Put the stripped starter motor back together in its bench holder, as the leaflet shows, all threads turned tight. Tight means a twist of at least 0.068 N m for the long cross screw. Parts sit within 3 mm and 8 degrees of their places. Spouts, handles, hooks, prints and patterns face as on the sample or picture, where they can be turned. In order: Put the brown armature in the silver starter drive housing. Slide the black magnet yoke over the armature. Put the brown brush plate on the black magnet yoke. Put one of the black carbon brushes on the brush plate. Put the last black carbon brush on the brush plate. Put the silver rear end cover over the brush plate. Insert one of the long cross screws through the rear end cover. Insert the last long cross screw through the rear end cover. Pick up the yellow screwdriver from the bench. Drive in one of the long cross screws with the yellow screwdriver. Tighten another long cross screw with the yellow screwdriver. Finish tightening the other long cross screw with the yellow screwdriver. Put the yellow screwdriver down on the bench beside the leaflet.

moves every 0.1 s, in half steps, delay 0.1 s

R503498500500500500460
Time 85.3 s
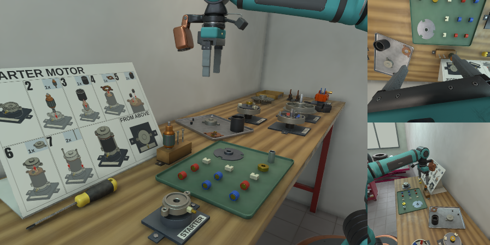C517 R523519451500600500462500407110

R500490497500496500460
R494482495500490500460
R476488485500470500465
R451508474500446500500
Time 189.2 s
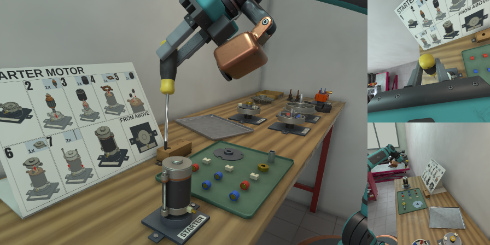C517 R494504372428567515547532582031

R554506484565470504500
R533522492538482502500
R517532496
R507524501
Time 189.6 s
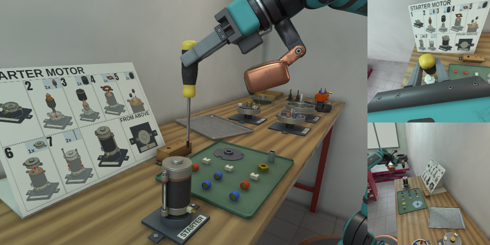C517 R502505370422558525531501595031

hold
R504504501500500500500
hold
hold
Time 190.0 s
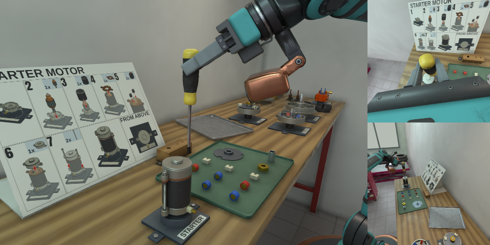C517 R502508370422558525531500595031

hold
R503504500502500501509
R503510500
R503516500
R503514500498500499500
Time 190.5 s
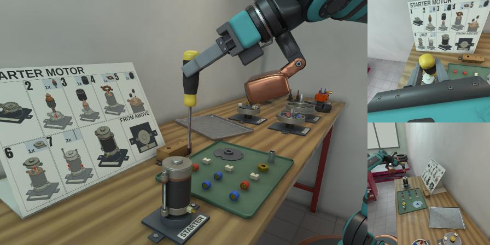C517 R502509369422557525531500595032

R503510500497500492500
R503506500493500483500
R504506501491500471500
R504506501487500460500
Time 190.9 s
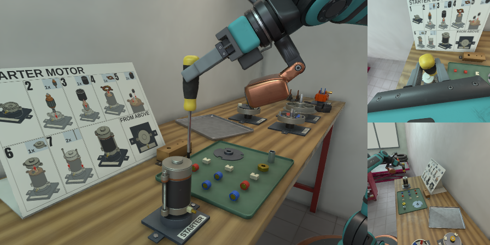C517 R502511369424560524531500595032

R506506500485500450500
R504506498483500443500
R505506497482500442500
R505506497482500439500
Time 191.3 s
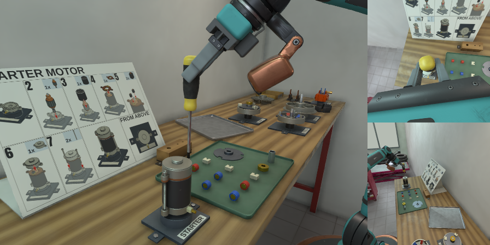C517 R503511369441578519531500595031

R508502497479500439500
R510502498480498440500
R510500498481498443500
R508498499481500449500
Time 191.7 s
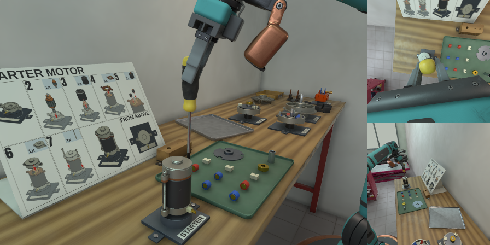C517 R504512369470595510531499595031

R507498498484500457500
R506498500488500465500
hold
R504498501495500488500
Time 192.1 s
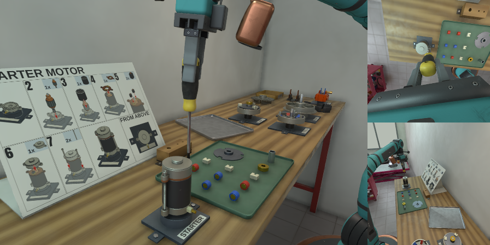C517 R504512369494600502531499595031

hold
hold
hold
R503500500498546499492
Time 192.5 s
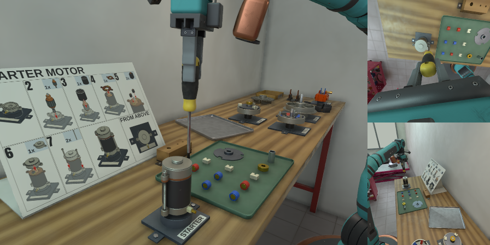C517 R504512369500600501531500595031

R502500501499592502500
R500500500499630502500
R500500500499642502500
R499500502500648500500
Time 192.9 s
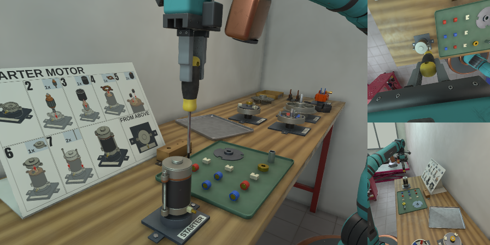C517 R504512369500600500565500576030

R499500502500648500500
R500500503499648502500
R502500501499648502500
R502500501502650501500
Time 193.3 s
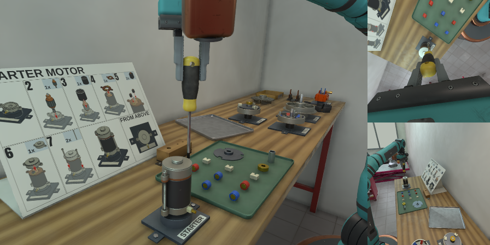C517 R504512369501600500600499504030

R502500501500650500500
R502500501500650500500
R502500504500648500500
R503500503500648500500
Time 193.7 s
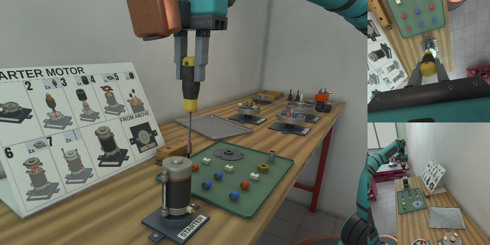C517 R503512369500600500570500428030

R503500503500648500500
R503500503500650500500
R503500503500650500500
R503500503500650500500
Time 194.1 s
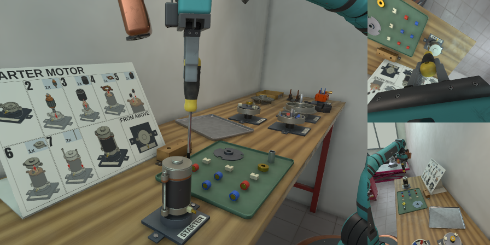C517 R503512369500600500494500400030

R504500501500648500500
R506500502500648500500
R504500501500648500500
R504500501500650500500
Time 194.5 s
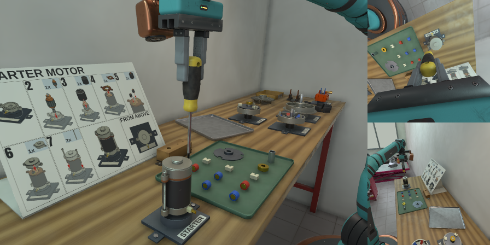C517 R504512369500600500422500438030

R504500501500650500500
R504500501500650500500
R504500501500648500500
R504500501500648500500
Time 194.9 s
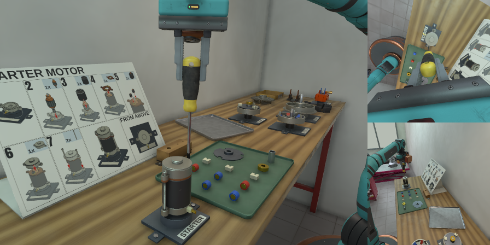C517 R504512369500600500401500516030

R503500500499642502500
R503494500499604502500
R503490500499552502500
R502488501500478500500
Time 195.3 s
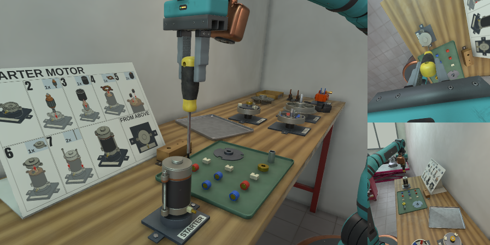C517 R504513369500600500441500581030

R503488503499418502500
R503492503499380502500
R503496503500366500500
R502496501500362500500
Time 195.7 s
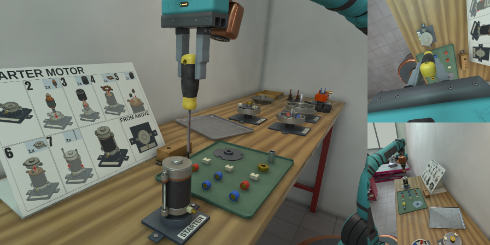C517 R504511369500600500421500561030

R502496501502360501500
R500496500500360503500
R502496501499358502500
R502496501500358500500
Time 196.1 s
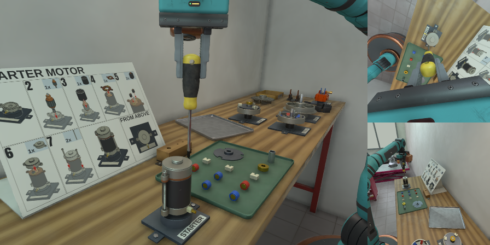C517 R504511369500600500401500487030

R502498501500358500500
R500498500500358500500
R501498498499356502500
R501496498499354502500
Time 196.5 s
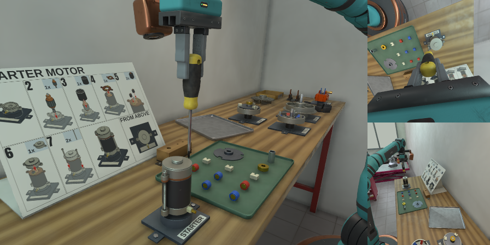C517 R503511369500600500440500420030

R503496500499354502500
R503496500500352500500
R504496501500352500500
R504496498500352500500
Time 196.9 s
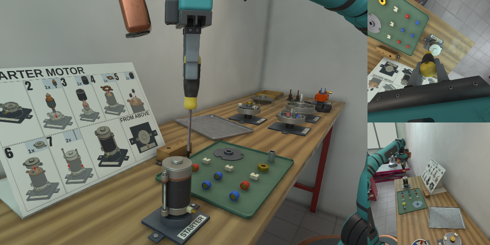C517 R503511369500600500519500402030

R506496500500352500500
R506498500500352500500
R504498501500352500500
R504496501500354500500
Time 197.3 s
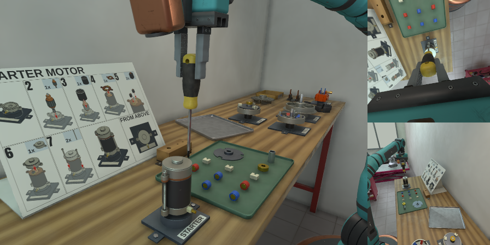C517 R504511369500600500586500448030

R504496501500356500500
R504496501500358500500
R504496501500372500500
R504496501500412500500
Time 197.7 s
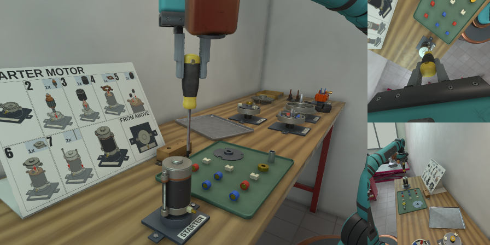C517 R504511369499600500596500527030

hold
R504498501500482500500
hold
hold
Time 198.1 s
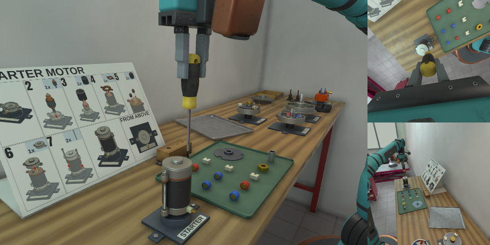C517 R504511369500600500579500561030

hold
R503502503
R503508503500508500500
R503508503500544500500
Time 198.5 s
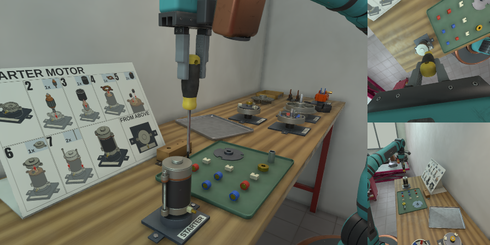C517 R504512369500600500578500562030

R503504500500586500500
R500500500500620500500
R500500500500636500500
R500500500500642500500
